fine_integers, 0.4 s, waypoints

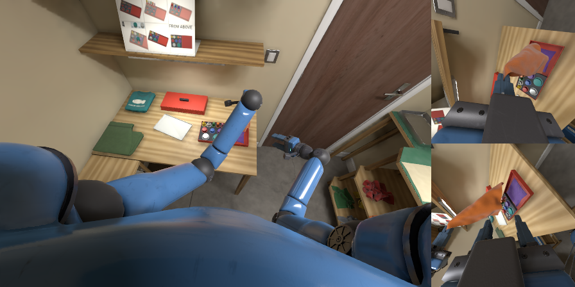R 554 -259 261, 61 61 -50, -36 -36 -86, 50. L 667 -66 406, 70 0 -71, -71 0 -70, 2. Base. Camera 98 9 936, 50 7 -86, 14 -99 0
55412,-25915,26059,-19708,8167,-4687,5043,66739,-6598,40622,-17643,17626,-7315,194,0,0,0

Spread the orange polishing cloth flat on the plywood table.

55350,-25922,26097,-19704,8164,-4699,5043,66658,-6604,40670,-17639,17622,-7320,0,-121,-1,-2
